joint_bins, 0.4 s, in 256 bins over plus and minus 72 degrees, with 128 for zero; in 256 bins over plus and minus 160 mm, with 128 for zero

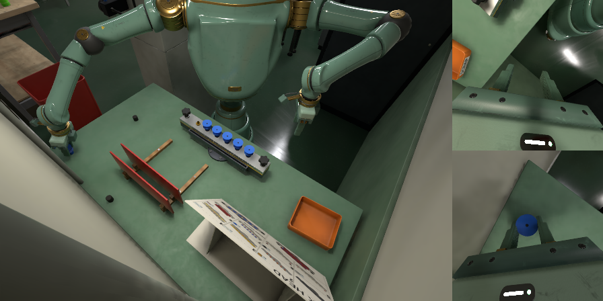R joints 65 74 -93 55 102 -63 -90, 374 -710 878, 2 -27 -96, -100 -8 0, 36. L joints 110 49 -116 119 -113 86 -57, 399 217 1032, 0 0 -100, -99 17 0, 56. Torso joints 398. Base. Camera 954 -85 1657, -58 4 -81, 4 100 2

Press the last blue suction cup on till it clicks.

131 134 128 144 123 122 145 61 128 128 128 128 128 128 128 129 128 128 128 128
